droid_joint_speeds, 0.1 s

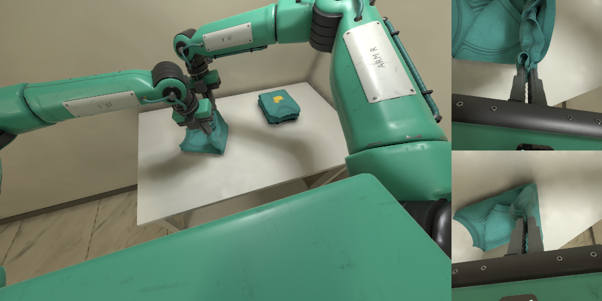R joints 108 18 -117 81 -62 92 79, 599 -110 125, -28 -21 -94, -36 -88 30, 4. L joints 92 21 -90 110 -92 70 -110, 492 -64 123, 6 -34 -94, -34 -89 30, 5. Torso joints 531. Camera 125 -21 530, 54 -16 -82, -29 -96 0

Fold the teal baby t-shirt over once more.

[-0.14, -0.34, -0.07, -0.39, 0.02, 0.21, -0.02, 1.00, -0.21, 0.28, 0.02, 0.08, -0.07, -0.28, -0.16, 0.97, 0.000]
